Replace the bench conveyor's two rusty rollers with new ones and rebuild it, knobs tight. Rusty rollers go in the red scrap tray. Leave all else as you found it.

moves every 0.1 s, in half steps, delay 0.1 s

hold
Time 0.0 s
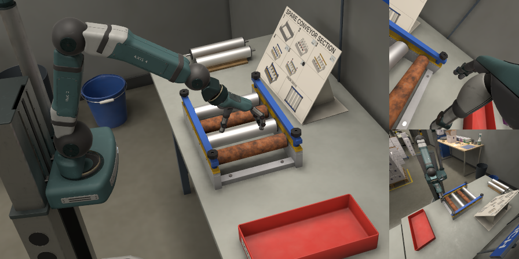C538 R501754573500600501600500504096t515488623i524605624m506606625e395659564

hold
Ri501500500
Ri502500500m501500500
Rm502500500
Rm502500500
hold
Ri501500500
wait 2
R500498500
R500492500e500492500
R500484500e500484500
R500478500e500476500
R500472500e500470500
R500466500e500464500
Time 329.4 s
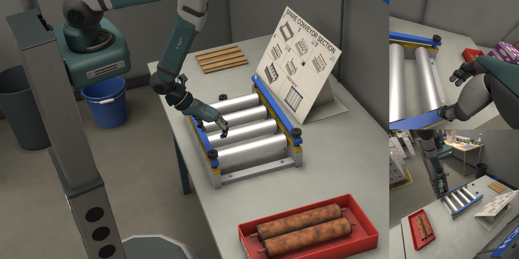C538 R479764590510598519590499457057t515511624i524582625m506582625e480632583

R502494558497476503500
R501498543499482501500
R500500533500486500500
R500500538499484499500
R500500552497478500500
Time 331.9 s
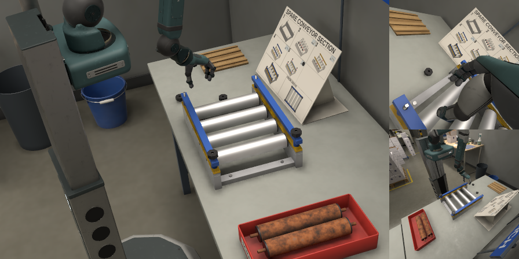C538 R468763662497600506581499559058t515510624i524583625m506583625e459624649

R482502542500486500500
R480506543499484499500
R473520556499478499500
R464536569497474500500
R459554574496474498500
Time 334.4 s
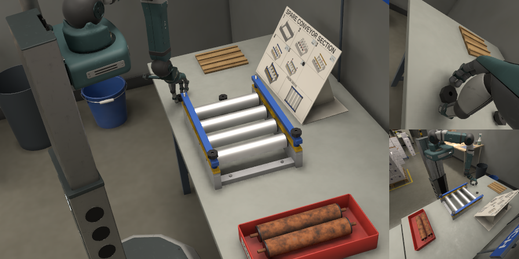C538 R445805700500600500544500590047t515517625i524578625m506578625e436664673

hold
Rt500505500i500495500m500494500
Rt500511500i500488500m500488500
Rm500488500
Rt500507500i500492500
Rt500505499i500499500m500499499
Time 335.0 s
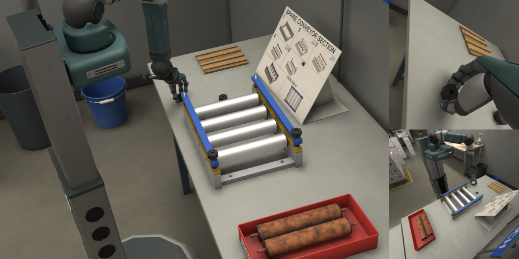C538 R445804700500600500544500590029t515524625i524569626m506568626e436664673

Rt501514496i499497498m500496497
Rt502521493i499493497m500493496
Rt502519494i499491497
R500498500t502519495i499489498m500489497
R500488500
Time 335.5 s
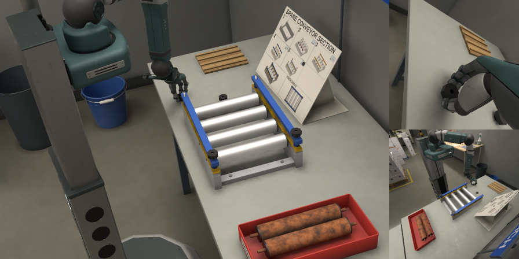C538 R445805700500600500544500590027t515527624i524570625m507569625e436664673

R500476500
R499472499t502519494
R500472500
R500484500
R500494500
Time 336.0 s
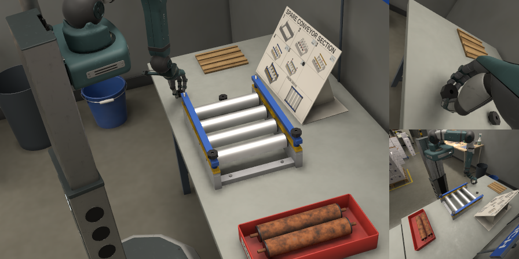C538 R445798700500600500544500590027t515527624i524569625m507568625e436658674

hold
hold
R502486493
R502470485500502500500
R505448476500504500500
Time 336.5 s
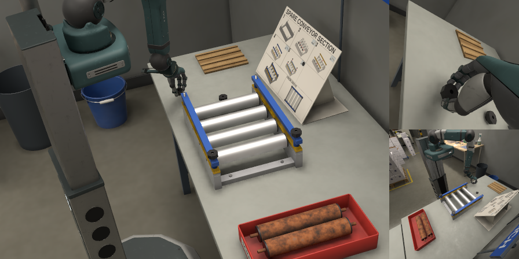C538 R445795699500600500544500590027t515527624i524569625m507568625e437654674

R507432466500506500500
R507420458500508500500
R507416452500508500500
R509422451499508501500
R509436454499508501500
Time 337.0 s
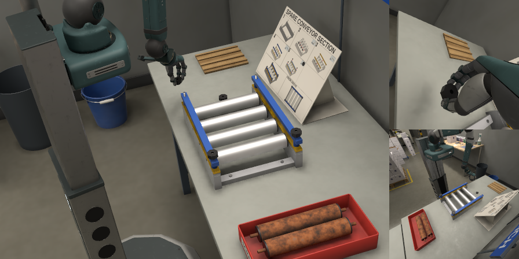C538 R447774687500600501550500586027t515527624i524569625m507568625e440634669

R507458461500508500500
R507480466500506500500
R507492463499506501500
R509498459499508501500
R510500461500508500500
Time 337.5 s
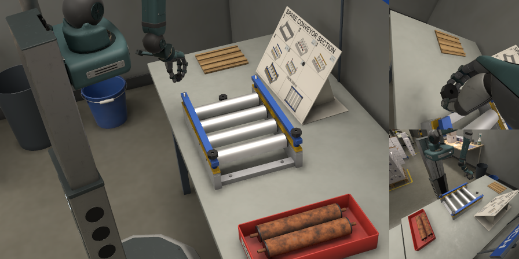C538 R448768677500600500556500583027t515527624i524569625m507568625e445629664

R510502464500508500500
R514502459500512500500
R519504453500514500500
R521504455500514500500
R518502464500510500500
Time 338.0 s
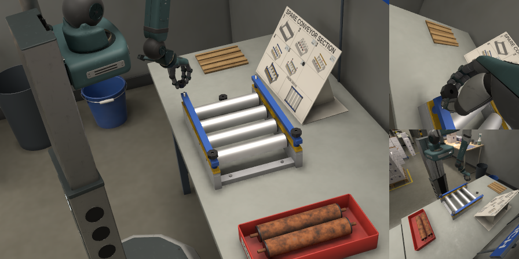C538 R452769666499600501565500576027t515527624i524569625m507568625e452631659

R509502478499506499500
hold
hold
hold
R500508500500500500500
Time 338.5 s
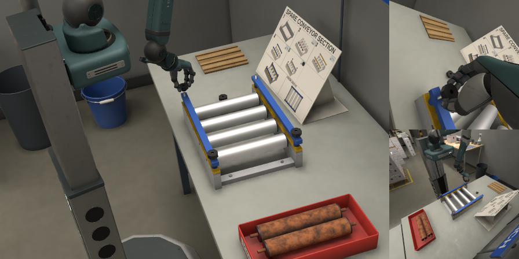C538 R454769663500600500567500574027t515527624i524569625m507568625e454632658

R499516501
R499516501
R500512500
R500508500
hold
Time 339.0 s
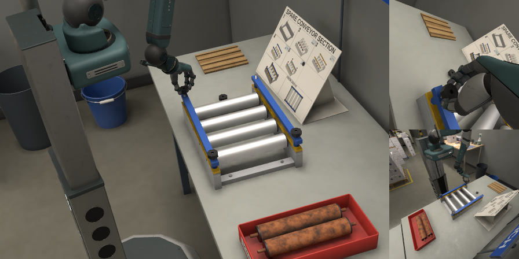C538 R453773663500600500567500574027t515527624i524569625m507568625e455636659

R500500500
hold
hold
R500506500
R500512500t502515496i499492498m499493498
Rt501505499i499497499m500498499
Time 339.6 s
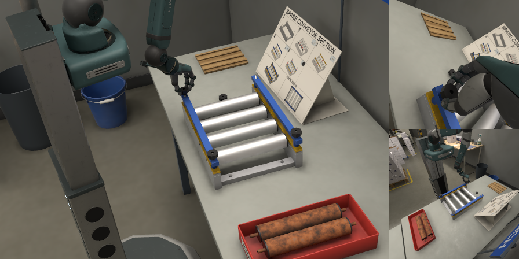C538 R453774663500600500567500574027t515526624i524568625m507568625e455637659

Rt500499500i500501500m500501500
Rt500497500i500504500m501504500
R500500500t500496500i500506500m500505500
Rt500491500i500509500m500510500
Ri500506500m500507500
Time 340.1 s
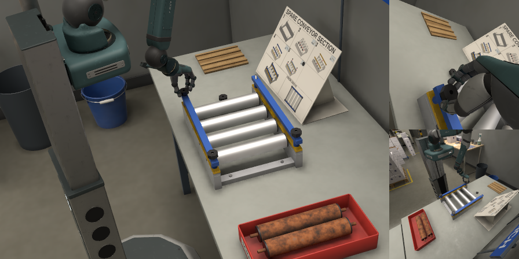C538 R453774663500600500567500574038t515521624i524575625m507574625e455638659

Rt500495500
Rm500501500
hold
R501500504t500495500i500505500m500505500
R506498527500496500500
R511498550500492500500
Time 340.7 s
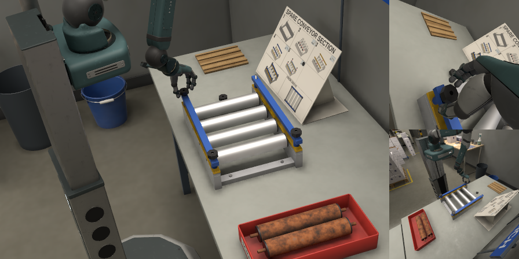C538 R454774666500600500566500575053t515513624i524581625m507581625e454637660

R512498549500492500500
R514498539
R520500528t499508500
R528500518500502500500t497510500
R532500505500504500500t493512500
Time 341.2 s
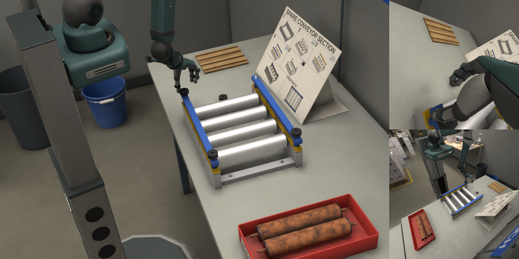C538 R458774674499600500564501577063t524505624i524583625m507583625e452634661

R533500494501506499500t490511500
R526500481501508499500t486509500
R515502469500506500500t485501500
R500502467499504499500t488498500
R488502470500502500500t491494500
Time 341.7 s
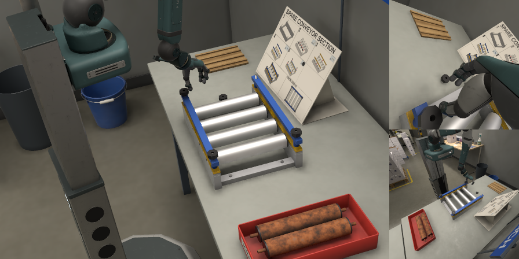C538 R464774670500600500570500572049t512519624i524583625m507583625e457634657

R481502477t496494500
R475502485500498500500t500492500
R472500496500494500500t503492500
R469500507500492500500t506493501
R472500517500490500500t509495501
